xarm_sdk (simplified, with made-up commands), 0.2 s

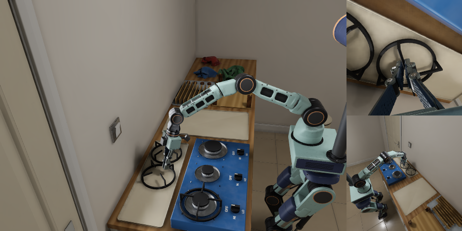R 711 226 913, 19 18 -96, -66 75 1, 5. Base. Camera 339 1294 1886, 24 -82 -51, -97 -25 -5
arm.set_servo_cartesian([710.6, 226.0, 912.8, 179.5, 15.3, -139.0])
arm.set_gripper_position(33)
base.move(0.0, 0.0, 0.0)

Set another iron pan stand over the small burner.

arm.set_servo_cartesian([706.9, 225.8, 939.7, 179.6, 15.4, -140.8])
arm.set_gripper_position(0)
base.move(0.0, -0.1, 0.0)
